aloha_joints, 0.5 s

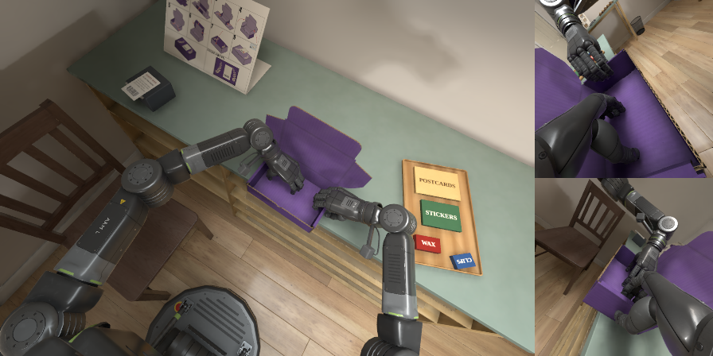R joints 90 31 -71 58 121 -74 -68, 619 -119 855, 1 23 -97, 3 97 23, 25, tips 15 30 123, 20 71 125, 4 71 125, -12 72 121, -27 75 109. L joints 94 15 -80 47 112 -71 -61, 641 40 817, 1 0 -100, -4 100 0, 73, tips 15 -4 125, 21 -92 126, 3 -92 125, -13 -94 122, -28 -94 108. Torso joints 172. Base. Camera 319 -62 1602, 37 18 -91, 54 -84 5
[1.635, 0.257, -1.400, 0.816, 1.949, -1.246, -1.071, 0.76, 0.015, -0.004, 0.125, 0.021, -0.092, 0.126, 0.003, -0.092, 0.125, -0.013, -0.094, 0.122, -0.028, -0.094, 0.108, 1.565, 0.538, -1.246, 1.013, 2.113, -1.294, -1.182, 0.26, 0.015, 0.030, 0.123, 0.020, 0.071, 0.125, 0.004, 0.071, 0.125, -0.012, 0.072, 0.121, -0.027, 0.075, 0.109, 0.172, 0.000, 0.000, 0.000]

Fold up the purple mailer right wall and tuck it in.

[1.622, 0.253, -1.410, 0.807, 1.941, -1.245, -1.078, 0.79, 0.015, -0.002, 0.125, 0.021, -0.092, 0.126, 0.004, -0.093, 0.126, -0.013, -0.094, 0.122, -0.028, -0.095, 0.107, 1.682, 0.503, -1.274, 0.968, 2.045, -1.391, -1.104, 0.31, 0.015, 0.024, 0.124, 0.021, 0.070, 0.126, 0.004, 0.070, 0.125, -0.012, 0.070, 0.122, -0.027, 0.072, 0.109, 0.171, 0.000, 0.000, -0.001]
